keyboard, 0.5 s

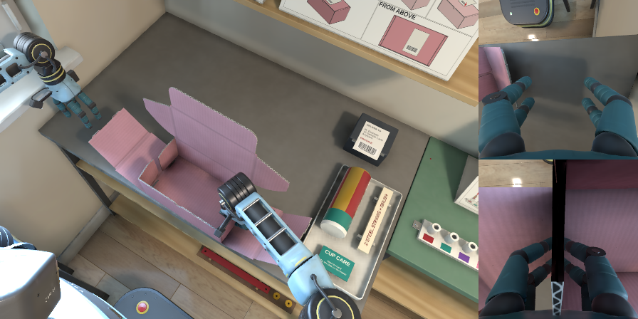R 46 919 325, 6 99 10, -84 0 55, 0, tips 19 -7 129, 19 5 130, -19 6 130, -19 -6 130. L -405 835 591, 20 97 -13, -81 24 54, 76, tips 19 45 131, 19 -47 132, -19 -47 132, -19 47 131. Base. Camera 940, 5 88 48, 100 -5 0

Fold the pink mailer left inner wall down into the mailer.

L> d1 f1 s1 x20 thumb 0 -6 0 index 0 9 0 middle 0 9 0 ring 0 -8 -1
